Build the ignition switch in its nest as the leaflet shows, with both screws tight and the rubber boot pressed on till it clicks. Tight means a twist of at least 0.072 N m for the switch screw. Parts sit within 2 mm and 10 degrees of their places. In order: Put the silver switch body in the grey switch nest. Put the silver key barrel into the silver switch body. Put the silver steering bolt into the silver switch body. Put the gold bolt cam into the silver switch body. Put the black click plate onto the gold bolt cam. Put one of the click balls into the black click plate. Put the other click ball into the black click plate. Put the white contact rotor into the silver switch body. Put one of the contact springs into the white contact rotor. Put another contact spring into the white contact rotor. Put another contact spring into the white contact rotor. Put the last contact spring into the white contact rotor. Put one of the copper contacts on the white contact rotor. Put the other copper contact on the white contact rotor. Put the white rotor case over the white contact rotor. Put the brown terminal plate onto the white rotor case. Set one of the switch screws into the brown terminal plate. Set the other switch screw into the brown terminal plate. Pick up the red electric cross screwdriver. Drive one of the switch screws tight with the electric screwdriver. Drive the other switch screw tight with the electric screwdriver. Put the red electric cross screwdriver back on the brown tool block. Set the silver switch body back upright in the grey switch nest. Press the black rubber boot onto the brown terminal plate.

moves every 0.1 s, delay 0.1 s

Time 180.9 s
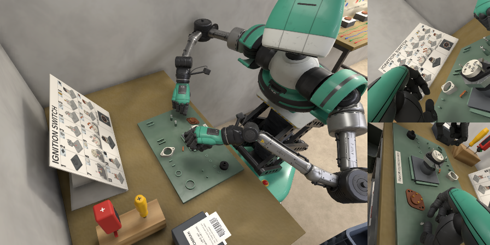C548 R497682427500600499490499400001t518535606i518559608m506543574r490540566l479539560e521635533 L502666364448585490584549478002t518465607i519441608m506456574r490460566l479461559e621657323

R500501500 L500502488498490509500
L500502491498492506500
L500501495498495504500
hold
hold
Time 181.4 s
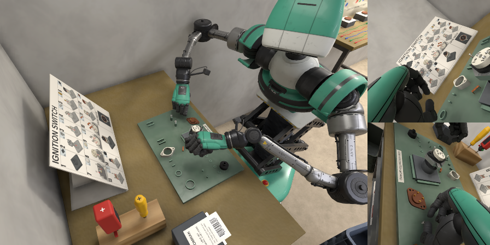C548 R497682427500600499491499400001t518535606i518559608m506543574r490540566l479539560e521635532 L502667359441579481581557486002t518465607i519441608m506456574r490460566l479461559e623661325

hold
R500503500
R500506500
R501507500
R501506500
hold
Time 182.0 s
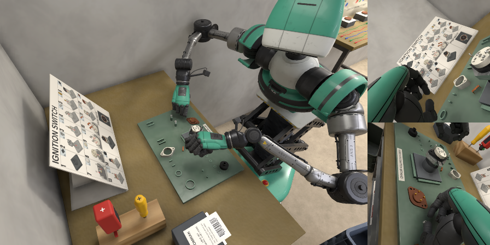C548 R497684427500600499491499400001t518535606i518559608m506543574r490540566l479539560e521636532 L502667359441578481581557486002t518465607i519441608m506456574r490460566l479461559e623662325

R500501500
hold
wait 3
R500500501
hold
hold
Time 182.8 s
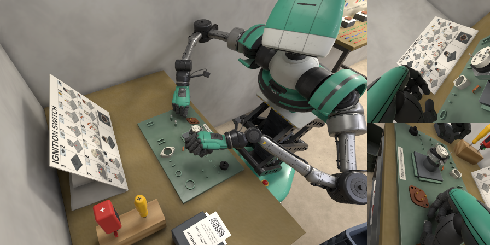C548 R497685427500600499491499400001t518535606i518559608m506543574r490540566l479539560e521636532 L502667359441578481581557486002t518465607i519441608m506456574r490460566l479461559e623662325

hold
hold
R501500499
hold
hold
R500499500
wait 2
Rt500504500i501495500
hold
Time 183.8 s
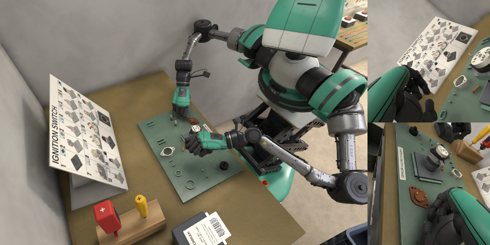C548 R497685427500600499490499400001t518535606i519559608m506543574r490540566l479539560e520636532 L502667359441578481581557486002t518465607i519441608m506456574r490460566l479461559e623662325

Ri500495500
Rt500502500i500495499
Rt500502500
Rt500503500
Rt500501499r500500499l500500499
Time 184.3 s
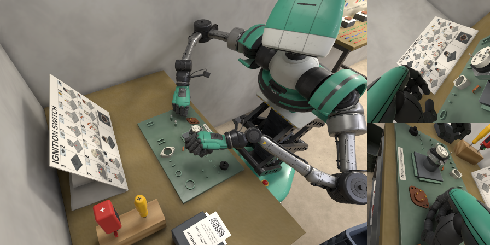C548 R497685427500600499491499400000t518539607i519553608m506543574r490540566l479539560e520636532 L502667359441578481581557486002t518465607i519441608m506456574r490460566l479461559e623662325

Rt500502498i500497498m500500497r500500497l500500497
Rl501500497
Rt501504498i501496498m500500497r500500497
Rm500500497r500500497l501501498
Rm500500497l500500498
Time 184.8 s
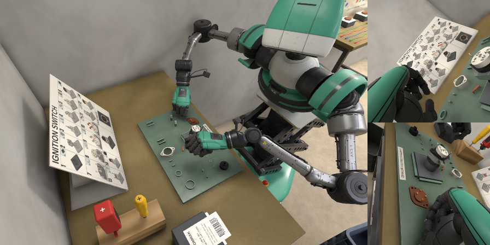C548 R497685427500600499490499400000t518539607i519552608m506543570r490540562l479540556e520636532 L502667359441578481581557486002t518465607i519441608m506456574r490460566l479461559e623662325

R500499500t500504498m500500497r500501498l500500498
R500497500
R500494500
R500491500m500501499r500501498l500501499
R500492500
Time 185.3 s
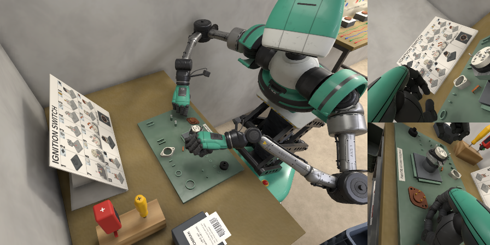C548 R497684427500600499491499400000t518539607i519552608m506543567r490541560l479540554e520636532 L502667359441578481581557486002t518465607i519441608m506456574r490460566l479461559e623662325

hold
hold
hold
R502496495
R503492488500501500500
R505487478500503500500e488496484 L500499500
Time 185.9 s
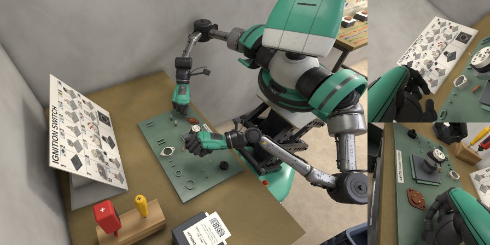C548 R498681426500600499491499400000t518539607i519552608m506544566r490542559l478541554e519635531 L502667359441578481581557486002t518465607i519441608m506456574r490460566l479461559e623662325

R507484470500504500500e483494474
R509479462500504500500 Le500496498
R510477457500504500500
R510474455500505501500
R510475456500505500500
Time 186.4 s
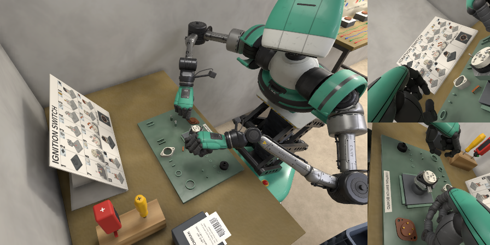C548 R501672408501600499484499401000t518539607i519552608m506544566r490542559l478541554e510632514 L502667359441578480581557486002t518465607i519441608m506456574r490460566l479461559e623661324

R509475457500505500500
R509479461500504500500
R508489470500503501500
R505498481499502501500
R502507492
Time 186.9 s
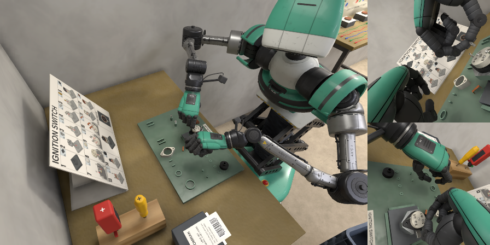C548 R505663389501600500477500403000t517539607i519552608m506544566r490542559l478541554e505629496 L502667359441578481581557486002t518465607i519441608m506456574r490460566l479461559e623661325

R500510498
hold
hold
hold
R500501500
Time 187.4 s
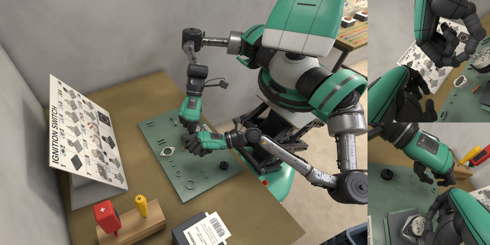C548 R506665388501600499477499403000t517539607i519552608m506544566r490542559l478541554e505630496 L502667359441578481581557486002t518465607i519441608m506456574r490460566l479461559e623661324

R500503500
R500503500
R500502500
R500502500
R500503500
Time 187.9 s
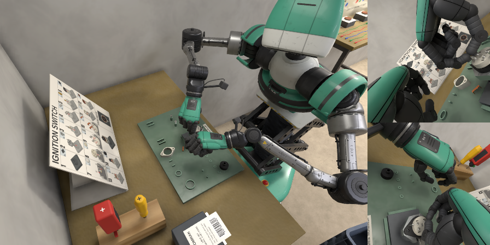C548 R505666388500600499477499403000t517539607i519552608m506544566r490542559l478541554e505631496 L502667359441578481581557486002t518465607i519441608m506456574r490460566l479461559e623661324

hold
hold
hold
hold
hold
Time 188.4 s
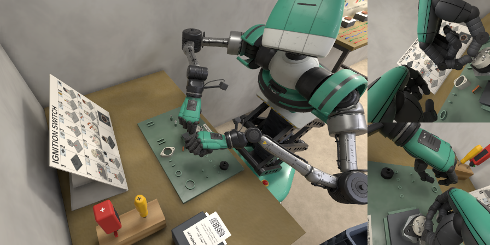C548 R505667388500600499477499403000t517539606i519552608m506544566r490542559l478541554e505631496 L502667359441578481581557486002t518465607i519441608m506456574r490460566l479461559e623661324

hold
hold
hold
Rt502503498
hold
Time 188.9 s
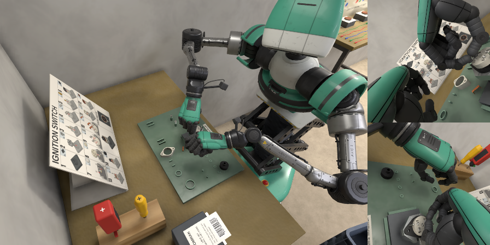C548 R505667388500600499477499403000t517539606i519552608m506544566r490542559l478541554e505631496 L502667359441578481581557486002t518465607i519441608m506456574r490460566l479461559e623661324

hold
hold
R501499500
R501497500e500495500
R501496500
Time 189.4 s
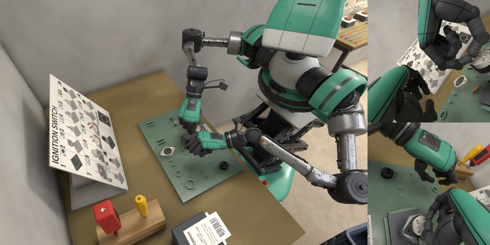C548 R505667388501600499477499403000t518539606i519552608m506544566r490542559l478541554e505630496 L502667359441578481581557486002t518465607i519441608m506456574r490460566l479461559e623661324

R500495500
hold
hold
hold
R501500500
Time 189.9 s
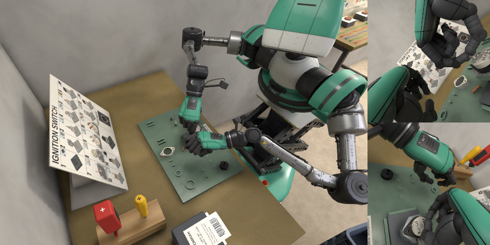C548 R505666388500600499477499403000t519539606i519552608m506544566r490542559l478541554e505629496 L502667359441578481581557486002t518465607i519441608m506456574r490460566l479461559e623661324

R502501499
R502502499
R501502500
R500503501
R500503501
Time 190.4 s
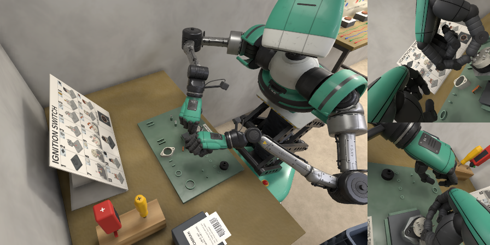C548 R506667388500600499477499403000t519539606i519552608m506544566r490542559l478541554e505630496 L502667359441578481581557486002t518465607i519441608m506456574r490460566l479461559e623661324

hold
hold
Rt499503499
hold
hold
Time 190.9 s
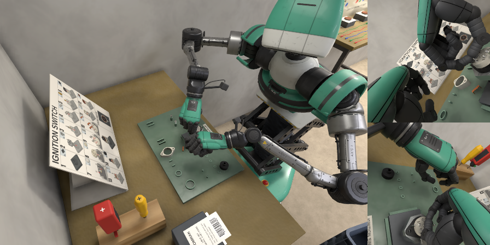C548 R506667388501600499477499403000t518540605i520551608m506544566r490542559l478541554e505630496 L502667359441578481581557486002t518465607i519441608m506456574r490460566l479461559e623661324

hold
hold
Rt500502499
Rt500501500i500500499m500500502r500500502l500500501
Rt499498501i499504500m500499505r499500504l500500503
Rt499497501i499506500m500501504r500499504l500500503
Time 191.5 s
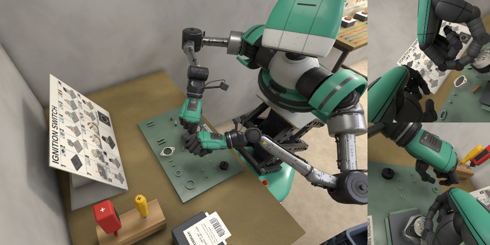C548 R506667388500600499477499403000t518540606i519553608m506544569r490541561l478541555e505630496 L502667359441578481581557486002t518465607i519441608m506456574r490460566l479461559e623661324

Rm500501504r500500502l501499505
Rt500497501m500500502r500500502l501498503
Rt500497501m500500502r500500502
Rt500497501r500500502l500500501
Rm500500501r500500502
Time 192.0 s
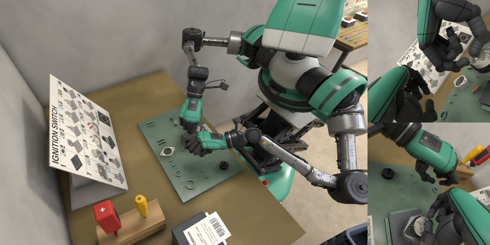C548 R506667388500600499477499403000t517536607i519557608m506544573r490541565l479539559e505630496 L502667359441578481581557486002t518465607i519441608m506456574r490460566l479461559e623661324

Rm500499501r500499501
Rt500501500r500499501
Rt500500499i500501500
R500495501t500494501i499507500
R500488503t500493500i499508500
R499487507500498500500
R498491512500495501500
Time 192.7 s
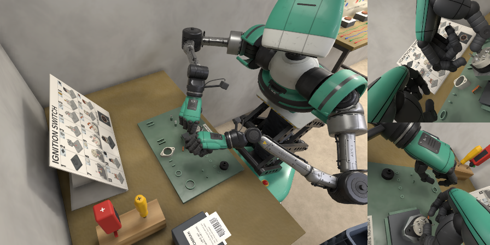C548 R506665388500600499477499403008t517531607i518563608m506544574r490540566l479539560e505629496 L502667359441578481581557486002t518465607i519441608m506456574r490460566l479461559e623661324

R497500522500490501500
R495506531500485501500
R493511538500482502500
R493512540501481502500
R493513542501481502500
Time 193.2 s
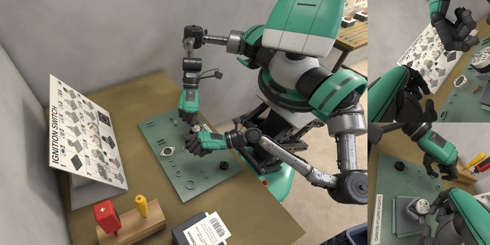C548 R504666400498600499496498400011t517529607i518566608m506544574r490540566l479539560e508632508 L502667359441578481581557486002t518465607i519441608m506456574r490460566l479461559e623661324

R493513542500481501500e514504533
R493513543500481501500
R493512542500481502500
R493513542500481502500
R493513542500481501500
